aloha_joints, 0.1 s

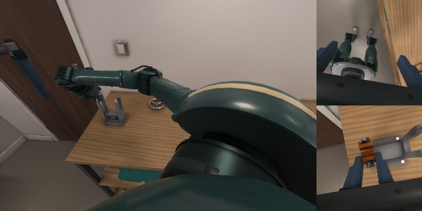R joints 76 29 -75 67 -135 96 94, 630 -286 181, 25 -43 -86, -86 -51 0, 24. L joints 129 9 -90 88 -52 97 -99, 351 -32 445, 0 0 -100, 0 -100 0, 110. Torso joints 495. Base. Head -54 41. Camera 79 -68 571, 44 -61 -66, -81 -58 0
[2.251, 0.161, -1.572, 1.538, -0.900, 1.690, -1.722, 1.00, 1.332, 0.497, -1.304, 1.175, -2.349, 1.675, 1.633, 0.21, 0.495, 0.000, 0.000, 0.000, -0.947, 0.722]

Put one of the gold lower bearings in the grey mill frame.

[2.251, 0.161, -1.572, 1.538, -0.900, 1.690, -1.722, 1.00, 1.325, 0.497, -1.307, 1.173, -2.353, 1.666, 1.636, 0.08, 0.495, 0.000, 0.000, 0.000, -0.946, 0.721]
